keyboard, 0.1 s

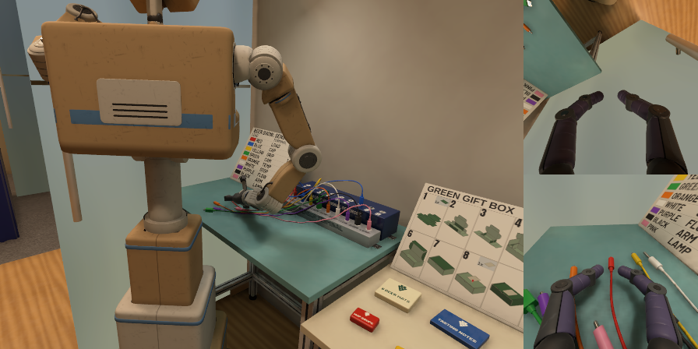R -104 475 1218, -46 29 84, 88 1 47, 20, tips 0 -19 146, 0 18 146. L -464 222 1188, -9 94 33, -97 -1 -24, 20, tips 0 18 146, 0 -18 147. Base. Camera 1352, 1 29 96, 100 -3 0

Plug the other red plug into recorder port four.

R> a4 f4 w9
